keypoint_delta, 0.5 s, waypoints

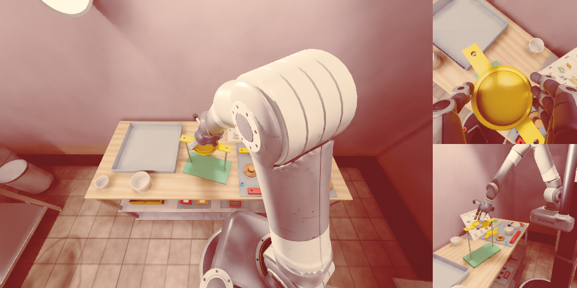R -63 676 492, -19 90 40, 82 -8 57, 119, tips 0 -77 176, 30 60 179, 0 66 178, -30 72 178. Base. Head 19 55. Camera 980, 0 82 57, 100 0 0

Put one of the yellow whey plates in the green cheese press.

R500511500513498507488501490t500512502i500500500m500493500r500489501 B500500500
